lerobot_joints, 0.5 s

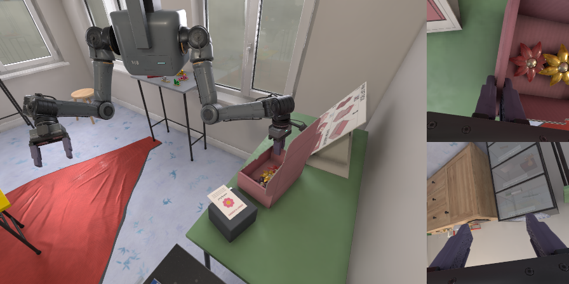R joints 20 3 18 105 -83 -51 43, 594 -192 963, 69 47 -56, -56 83 0, 82. L joints 26 8 68 98 -49 -115 -154, 352 628 868, 9 11 -99, 76 -65 0, 12. Torso joints 397. Base. Camera 1020 437 1420, -78 -11 -62, -13 99 -2
{"right_j1.pos": 20.0, "right_j2.pos": 3.2, "right_j3.pos": 18.2, "right_j4.pos": 105.0, "right_j5.pos": -82.9, "right_j6.pos": -51.0, "right_j7.pos": 42.5, "right_grip.pos": 87, "left_j1.pos": 25.9, "left_j2.pos": 7.7, "left_j3.pos": 68.2, "left_j4.pos": 98.3, "left_j5.pos": -48.5, "left_j6.pos": -115.0, "left_j7.pos": -154.5, "left_grip.pos": 13, "t1.pos": 396.7, "forward.pos": 0.0, "left.pos": 0.0, "turn_left.pos": 0.0}

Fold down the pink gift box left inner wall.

{"right_j1.pos": 20.1, "right_j2.pos": 3.2, "right_j3.pos": 18.1, "right_j4.pos": 104.9, "right_j5.pos": -82.8, "right_j6.pos": -51.1, "right_j7.pos": 42.5, "right_grip.pos": 87, "left_j1.pos": 11.2, "left_j2.pos": 1.1, "left_j3.pos": 57.5, "left_j4.pos": 114.6, "left_j5.pos": -22.3, "left_j6.pos": -115.3, "left_j7.pos": -156.6, "left_grip.pos": 43, "t1.pos": 396.5, "forward.pos": 0.0, "left.pos": 0.0, "turn_left.pos": 0.0}
